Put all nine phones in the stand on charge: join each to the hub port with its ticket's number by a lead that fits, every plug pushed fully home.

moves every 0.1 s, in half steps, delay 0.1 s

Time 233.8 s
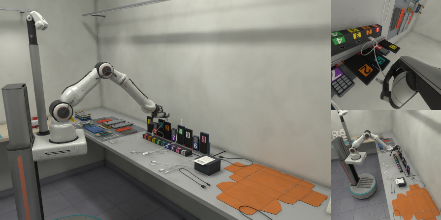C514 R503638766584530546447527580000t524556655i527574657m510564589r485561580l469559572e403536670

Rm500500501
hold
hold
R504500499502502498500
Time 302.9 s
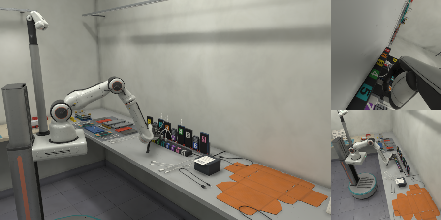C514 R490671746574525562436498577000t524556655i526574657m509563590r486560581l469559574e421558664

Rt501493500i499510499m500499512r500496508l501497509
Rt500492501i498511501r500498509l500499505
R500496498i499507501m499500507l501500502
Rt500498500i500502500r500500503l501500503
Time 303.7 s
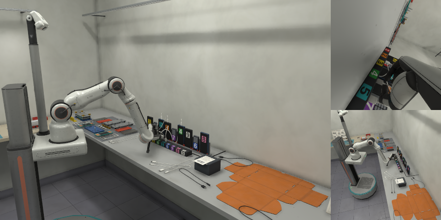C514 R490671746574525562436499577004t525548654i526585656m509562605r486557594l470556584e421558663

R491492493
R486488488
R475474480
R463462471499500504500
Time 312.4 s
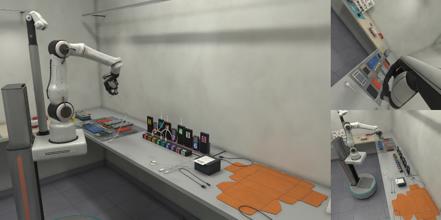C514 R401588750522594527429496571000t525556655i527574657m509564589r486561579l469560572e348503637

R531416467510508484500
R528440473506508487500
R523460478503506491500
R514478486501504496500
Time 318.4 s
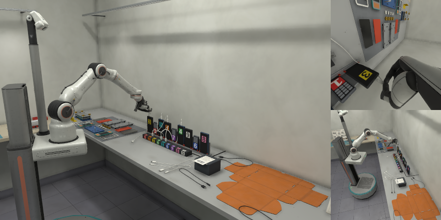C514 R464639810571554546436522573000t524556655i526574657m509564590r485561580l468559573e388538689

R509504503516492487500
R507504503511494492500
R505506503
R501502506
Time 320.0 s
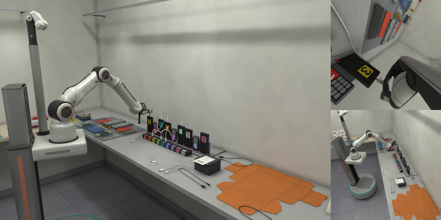C514 R464640812573517567431517571000t524556655i526574657m509564590r485561580l468559573e393545691

R500506486520496501500t502510495i502491495m500500499
R504502487518500513500
R506502489517500520500
R505504491513500516500
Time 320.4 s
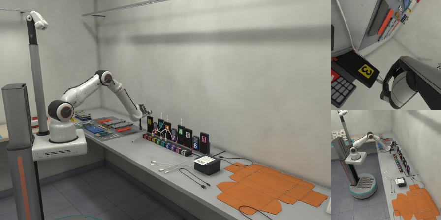C514 R464640810571504570430506571000t524556655i527574657m509564589r485561580l469559572e397551691

hold
hold
hold
hold
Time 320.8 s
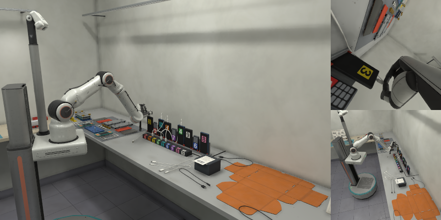C514 R465640809571505570430497571000t524557655i527574657m509564589r485561580l469559572e398552691

hold
hold
hold
hold
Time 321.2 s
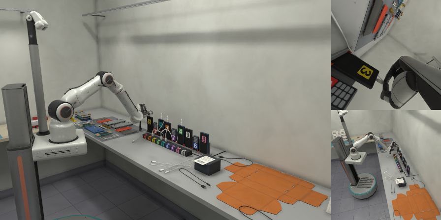C514 R465640809571505570430497571000t524557655i527574657m509564589r485561580l469559572e398552691

R501506494500486502500
R501508494500480502500
R501508496500504500500
R494510503500536500500
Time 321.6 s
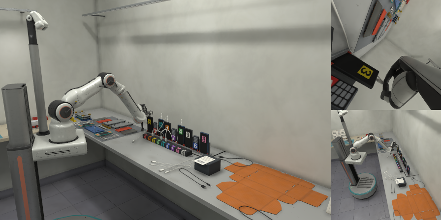C514 R465640809566505575425497566000t524557655i527574657m509564589r485561580l469559572e401554690

R492510501498528500500
R497510492498496500500
R504510489500484502500
hold
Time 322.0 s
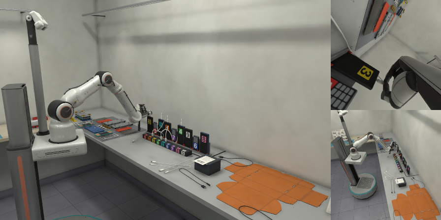C514 R465640809572504569431497573000t523557655i527575657m509564589r485561580l469559572e397552692

hold
hold
R501514494489492508500
R501516494482484513500
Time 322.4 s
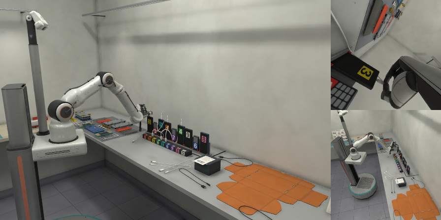C514 R464640809570506571429497570000t522557655i527575657m509564589r485561580l469559572e399553692

R503522491485486510500
R503526491493490505500
hold
R499526492
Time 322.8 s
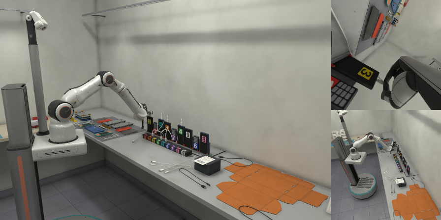C514 R465641809563514577423499563000t522557655i527575657m509564589r485561580l469559572e400552689

R499520492
R499514492
R499508492
R499502494
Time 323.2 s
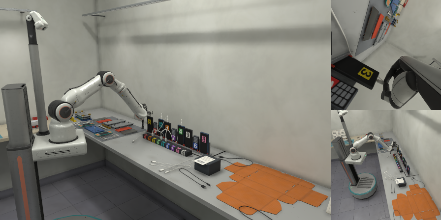C514 R465641809563515577423498563000t523557655i527575657m509564589r485561580l469559572e401552689

R499502494
hold
hold
R499502494500490500500
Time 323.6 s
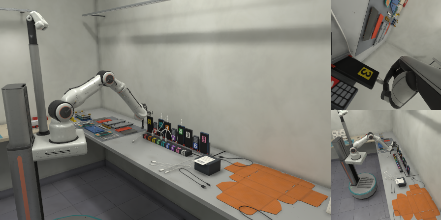C514 R465641809563515576423498564000t523557655i527575657m509564589r485561580l469559572e400551688

R501502492500480500500
R503502491500476500500
R501504494498482500500
R498504498500504500500
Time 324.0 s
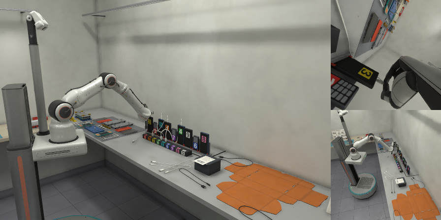C514 R465641809552515584415499553000t523557655i527575657m509564589r485561580l469559572e404554687

R494504501500528502500
R492504501500538502500
R492504501500540500500
R494506499498534500500
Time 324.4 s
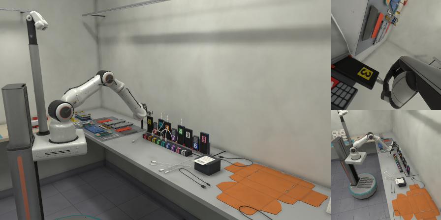C514 R465641809567515573426498568000t523557655i527575657m509564589r485561580l469559572e400551689

R495506497498524500500
R501506494500500500500
R503508491500478500500
R505512491500474500500
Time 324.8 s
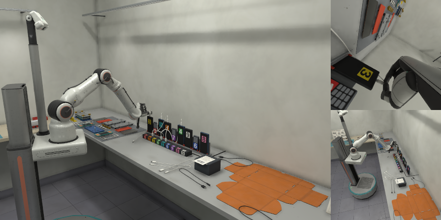C514 R465641809573515567432499574000t523557655i527575657m509564589r485561580l469559572e395548691

R503518491498482502500
R499522494498490502500
R499526494
R499530494
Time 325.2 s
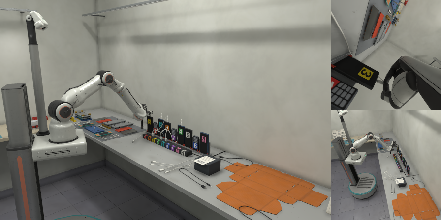C514 R465641809564515575424499565000t523557655i527575657m509564589r485561580l469559572e400551689

R499526496
R497528494
R497526494
R497520494
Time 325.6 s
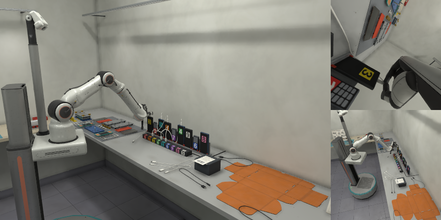C514 R465642809564514576424498565000t523557655i527575657m509564589r485561580l469559572e400552689

R497512494
R497504496
R497496496
hold
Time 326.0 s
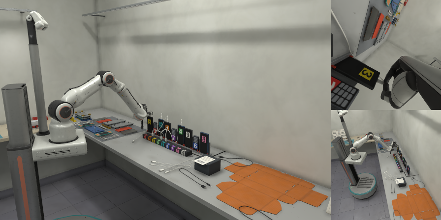C514 R465642809564516575424498565000t523557655i527575657m509564589r485561580l469559572e400551689

R499496496
Rt502509495
Rt502506497i501494497
R497496496t502505497i501495497
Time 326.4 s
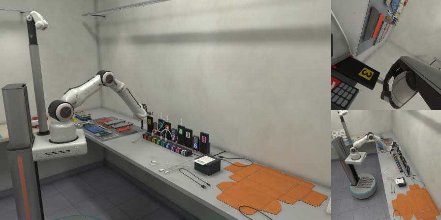C514 R465642809564516575424498565000t523557655i527574657m509564589r485561580l469559572e400551689

Rt501502498i500499498m500499504r500499502l501499502
Rt501496499i499505499m500499508r501495505l501497508
Rt500493500i498510500m499499515r501497511l501498506
Rt500493500r500498510l501498508
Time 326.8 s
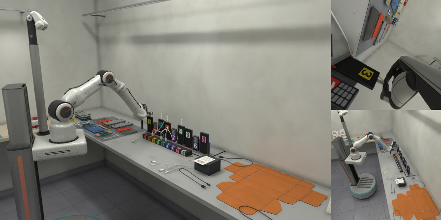C514 R465641809564516575424498565000t524555654i526578656m509562595r486557584l469556578e400551689

Rm500500507l501499506
Rm500500503r500500503l501499503
Rl500500502
Rr500500501
R497496496
